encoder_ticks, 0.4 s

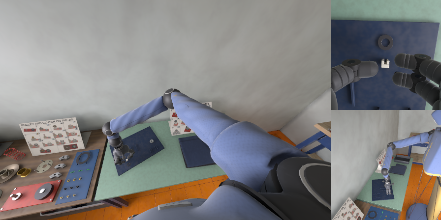R joints 73 2 -110 87 -71 -12 72, 582 171 827, -8 -3 -100, -24 97 -1, 21, tips 0 -23 159, 15 21 161, -15 21 160. Torso joints 915. Base. Camera 137 -26 1735, 69 -21 -69, -29 -96 0
2877,2066,794,3043,1245,1913,2870,21,0,-23,159,15,21,161,-15,21,160,915,0,0,2048

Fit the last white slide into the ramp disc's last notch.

2864,2064,789,3029,1255,1907,2863,21,0,-22,159,15,21,161,-15,21,160,915,0,0,2048
